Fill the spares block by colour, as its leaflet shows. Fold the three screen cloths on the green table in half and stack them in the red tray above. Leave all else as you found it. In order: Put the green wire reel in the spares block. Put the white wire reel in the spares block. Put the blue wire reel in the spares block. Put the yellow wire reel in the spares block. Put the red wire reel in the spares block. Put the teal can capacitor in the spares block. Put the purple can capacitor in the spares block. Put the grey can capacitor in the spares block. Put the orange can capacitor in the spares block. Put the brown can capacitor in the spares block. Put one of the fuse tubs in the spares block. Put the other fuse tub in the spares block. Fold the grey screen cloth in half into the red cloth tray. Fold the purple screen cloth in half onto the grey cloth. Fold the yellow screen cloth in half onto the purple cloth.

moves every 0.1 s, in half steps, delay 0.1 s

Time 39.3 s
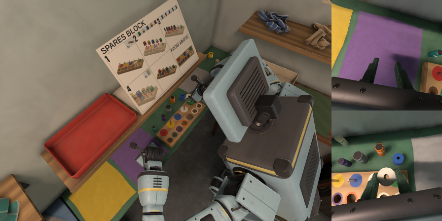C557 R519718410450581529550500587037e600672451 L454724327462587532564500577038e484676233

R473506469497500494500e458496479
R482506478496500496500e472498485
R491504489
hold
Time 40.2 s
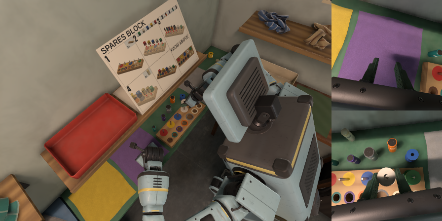C557 R513720402454585527551500586037e590671446 L454724327462587532564500577038e484677232

R500510496
R500510500
R500510500
R500510500
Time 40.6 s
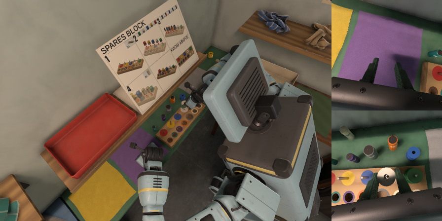C557 R514722401454585527551500586037e589672446 L454724327462587532564500577038e484677232

R500510500
R500510500
R500512500
R500512500
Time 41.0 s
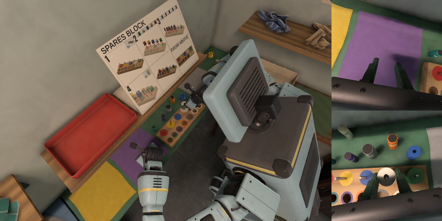C557 R514724401454585527551500586037e589673446 L454724327462587532564500577038e484677232

R500510500
R500510500
R500510500
R500510500
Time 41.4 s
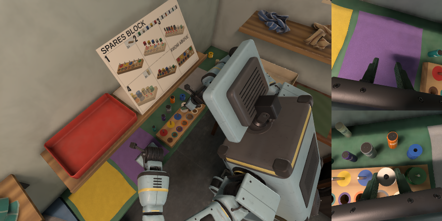C557 R514726401454585527551500586037e588675446 L454724327462587532564500577038e484677232

R500510500
R500510500
R500510500
R500510500
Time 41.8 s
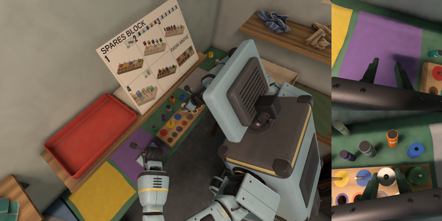C557 R514729401454585527551500586037e588676446 L454724327462587532564500577038e484677232

R500512500
R500512500
R500510500
R500510500
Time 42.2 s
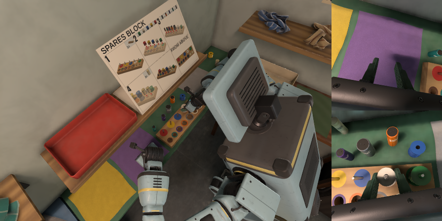C557 R513731401454585527551500586037e588678446 L454724327462587532564500577038e484677232

hold
R500500500
hold
hold
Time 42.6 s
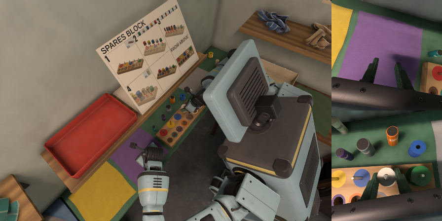C557 R513731401454585527551500586037e588678446 L454724327462587532564500577038e484677232

hold
hold
hold
R502500500500500500512
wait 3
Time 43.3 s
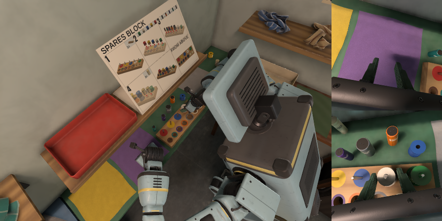C557 R514731401454585527551500586049e588678446 L454724327462587532564500577038e484677232

R500496500
R500486500
R502474500
R502462498
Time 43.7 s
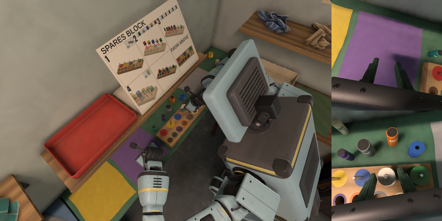C557 R514729401454585527551500586049e588677446 L454724327462587532564500577038e484677232

R504458504500496500500
R504468521502492502500
R506482539502486504500
R506494555503482506500
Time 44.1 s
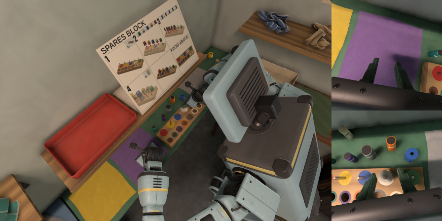C557 R515722404452584525547500588049e591674447 L454724327462587532564500577038e484677232

R505502563503480506500e569508530
R503512561502480502500
R497522558500482498500
R492532555497482494500
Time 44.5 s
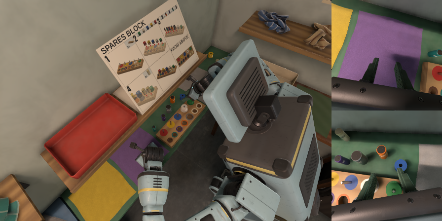C557 R515723417447582519534500594049e605676453 L454724327462587532564500577038e484677232

R490538549495484491500
R491540539497490490500
R493540523497494488500
R497538510497496488500
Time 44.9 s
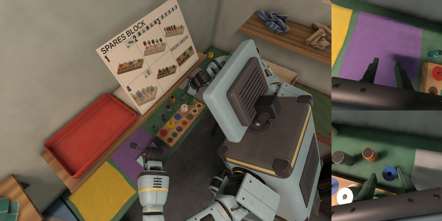C557 R513731426451587512524500597049e609680455 L454724327462587532564500577038e484677232

R500534502497498488500e486502496
R500526500497500490500
R500516500
hold
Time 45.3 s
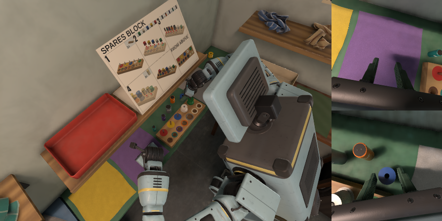C557 R513738427459590510523500597049e606682454 L454724327462587532564500577038e484677232

R500502500500500498500
hold
R500500500500500500477
R500500500
